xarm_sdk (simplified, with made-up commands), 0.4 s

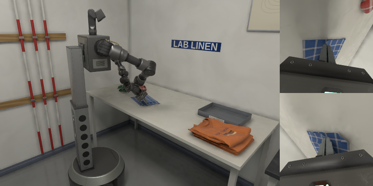R 504 -113 39, 59 2 -81, -81 5 -59, 2. L 519 156 43, 59 -8 -81, 81 -4 59, 2. Base. Camera -388 -1642 736, 45 83 -32, 88 -47 1
right.set_servo_cartesian([504.1, -112.8, 39.2, -144.1, 2.6, -91.4])
right.set_gripper_position(14)
left.set_servo_cartesian([519.1, 155.6, 42.7, 143.7, 2.5, 85.3])
left.set_gripper_position(14)
base.move(0.0, 0.0, 0.0)

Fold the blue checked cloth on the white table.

right.set_servo_cartesian([503.4, -111.1, 37.6, -145.1, 2.5, -91.4])
right.set_gripper_position(0)
left.set_servo_cartesian([519.3, 155.8, 42.8, 143.7, 2.5, 85.3])
left.set_gripper_position(1)
